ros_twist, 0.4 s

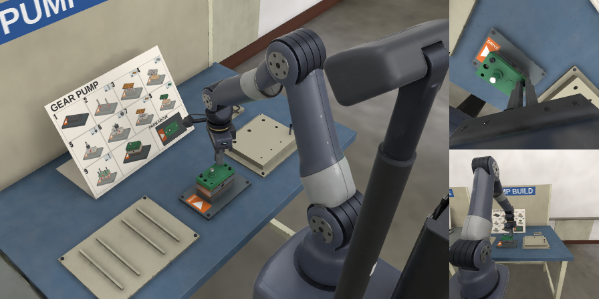R 481 -62 97, -1 0 -100, 85 -53 -1, 8. Base. Camera -222 700 1081, 49 -55 -67, -74 -68 2

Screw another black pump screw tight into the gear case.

twist: {linear: {x: -0.001, y: 0.002, z: -0.001}, angular: {x: -0.01, y: 0.00, z: -2.01}}
gripper: {position: 0.000}
cmd_vel: {linear: {x: 0.000, y: 0.000}, angular: {z: 0.000}}
